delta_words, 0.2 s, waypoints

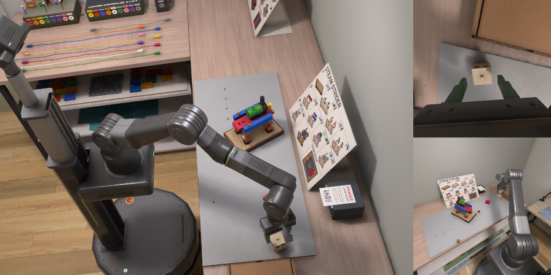R 74 1463 731, 0 100 0, -93 0 -36, 66. Base. Camera 1548, -9 77 63, 99 12 0

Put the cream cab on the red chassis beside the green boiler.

R down 8 B500500500
